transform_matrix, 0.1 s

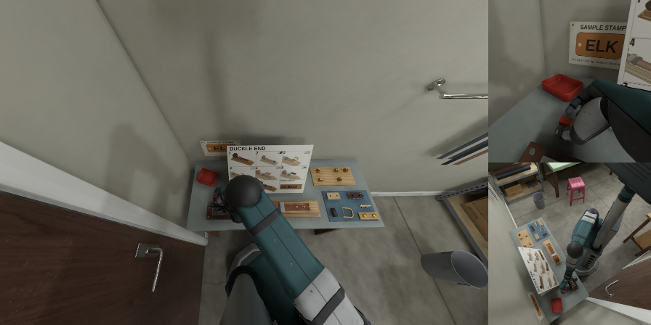R 11 558 26, -47 42 -77, 59 80 7, 18, tips 15 24 124, 15 69 125, 6 44 74. Base. Head 55 60. Camera -22 228 904, 29 41 -87, 82 -57 0
matrix: -0.651 0.594 -0.473 0.011 0.424 0.801 0.423 0.558 0.630 0.075 -0.773 0.026; gripper: 0.018; thumb: 0.015 0.024 0.124; index: 0.015 0.069 0.125; middle: 0.006 0.044 0.074
base: 0.000 0.000 0.000
head: 0.961 1.047

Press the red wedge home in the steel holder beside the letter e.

matrix: -0.806 0.456 -0.379 0.010 0.320 0.872 0.370 0.557 0.499 0.177 -0.848 0.032; thumb: 0.015 0.023 0.124
head: 0.959 1.047
